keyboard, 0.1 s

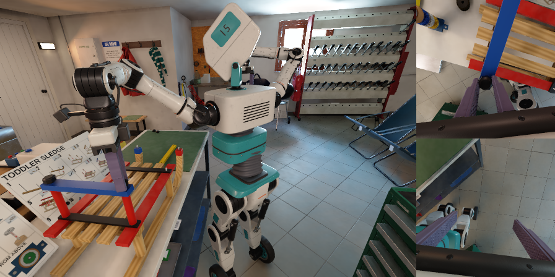R 234 236 1318, 0 100 0, 82 0 57, 128. L -243 300 415, 0 100 0, -28 0 96, 29. Base. Camera 602, -2 40 92, 100 4 0

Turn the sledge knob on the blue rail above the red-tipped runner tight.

L> e11 x8
